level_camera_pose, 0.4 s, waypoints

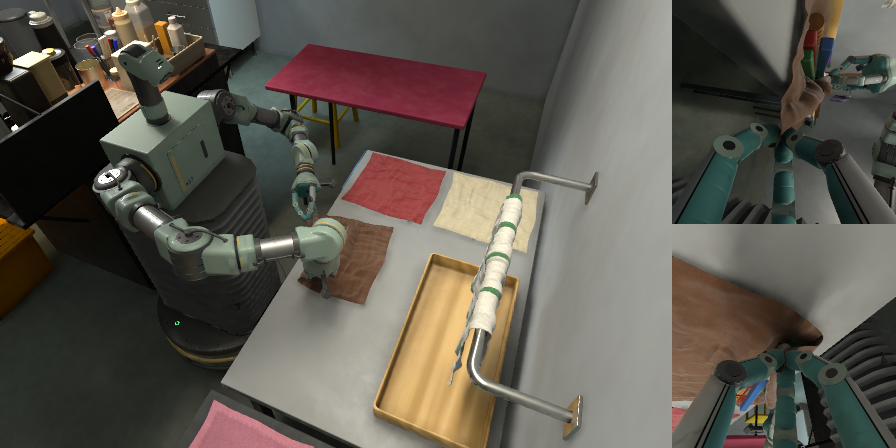R -89 931 699, -15 93 34, -91 -27 32, 0, tips 0 -8 148, 5 5 149, -5 5 148. L -131 985 958, 6 28 -96, 56 -80 -20, 0, tips 0 4 148, 10 -7 148, -7 -4 149. Base. Camera 1769, -3 73 68, 100 4 0
R478733425485593534409473532000t500500500i500500500m500500500 L467746489506528404556420480000t500500500i500500500m500500500 B500500500

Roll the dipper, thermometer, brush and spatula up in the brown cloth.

R478733425485593534409473532011t500518490i480486485m518488487 L468741491502535406579442480010t500484491i480512487m520512486
